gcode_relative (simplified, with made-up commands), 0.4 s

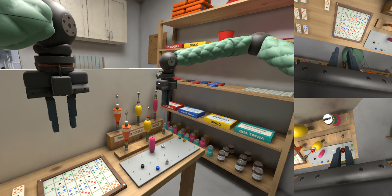R 714 -64 200, 0 0 -100, 5 -100 1, 13. L 568 410 257, 0 0 -100, 5 -100 0, 24. Camera 215 438 401, 77 -58 -25, -60 -80 3

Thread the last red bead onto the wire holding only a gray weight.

T1 G91 G1 X1.1 Y-0.5 Z-33.5 A0.0 B0.0 C0.0 S0.4
T2 G91 G1 X0.3 Y0.0 Z-0.1
